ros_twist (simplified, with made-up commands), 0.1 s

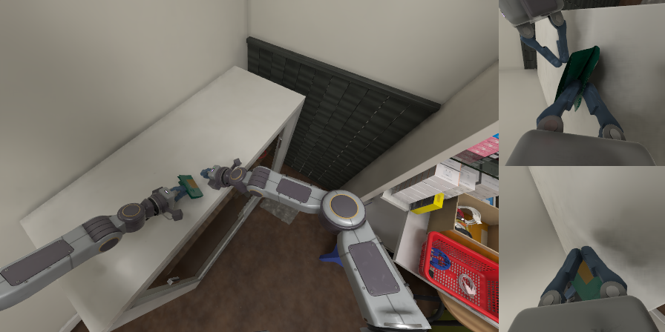R 523 128 957, 44 75 -50, -25 -43 -87, 0. L 470 197 953, 61 -60 -51, -35 37 -86, 1. Base. Head -6 60. Camera 226 -7 1512, 49 -5 -87, -10 -99 0

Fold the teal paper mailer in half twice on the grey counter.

right_twist: {linear: {x: 0.000, y: 0.000, z: 0.000}, angular: {x: 0.00, y: 0.00, z: 0.00}}
right_gripper: {position: 0.000}
left_twist: {linear: {x: 0.000, y: 0.000, z: 0.000}, angular: {x: 0.00, y: 0.00, z: 0.00}}
left_gripper: {position: 0.000}
cmd_vel: {linear: {x: 0.000, y: 0.000}, angular: {z: 0.00}}
head: {pan: 0.00, tilt: 0.00}
